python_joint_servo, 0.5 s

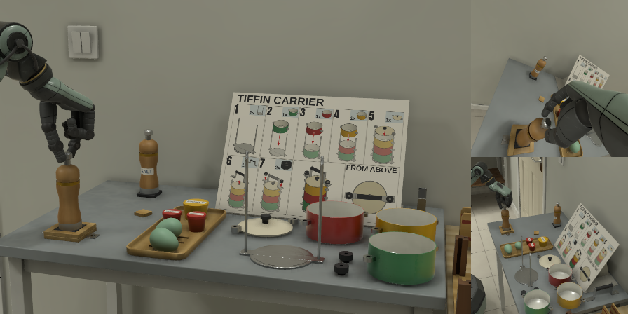R joints 32 -1 133 1 -95 -1, 457 -209 180, 0 0 -100, 86 -51 0, 9, tips 8 36 148, 33 73 150, 8 54 84, -14 51 75. Torso joints 722. Camera -801 -901 489, 94 25 -22, 26 -97 1
arm.servo_j([0.560, -0.023, 2.329, 0.019, -1.657, -0.022])
arm.gripper.move(0.009)
arm.move_thumb(0.008, 0.036, 0.148)
arm.move_index(0.033, 0.073, 0.150)
arm.move_middle(0.008, 0.054, 0.084)
arm.move_ring(-0.014, 0.051, 0.075)
torso.move(0.722)

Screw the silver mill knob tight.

arm.gripper.move(0.000)
arm.move_thumb(0.014, 0.048, 0.148)
arm.move_index(0.032, 0.060, 0.149)
arm.move_middle(0.008, 0.054, 0.083)
